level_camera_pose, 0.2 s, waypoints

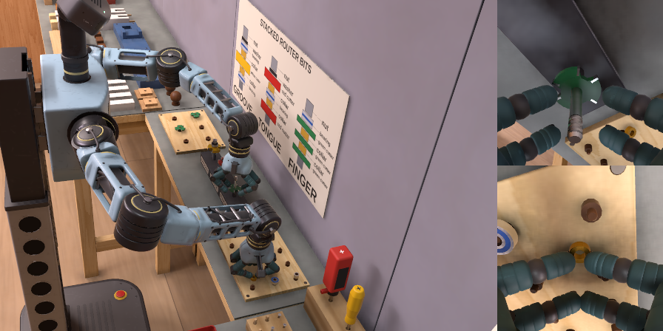R 100 1033 1017, -2 98 17, -99 0 -12, 6, tips 19 -11 108, 19 11 109, -19 7 108, -19 -7 108. L 43 985 1283, -3 99 -10, 97 0 -24, 31, tips 19 23 109, 19 -24 109, -19 -23 109, -19 23 109. Base. Camera 1044, 5 57 82, 100 -9 0
R525758504498598517401500488006t500500500i500500500m500500500r500500500 L511746571497599490597500476031t500500500i500500500m500500500r500500500 B500500500

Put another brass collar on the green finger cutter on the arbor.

R525758504498598517401500488000t500502499i500498499m500499499r500501499
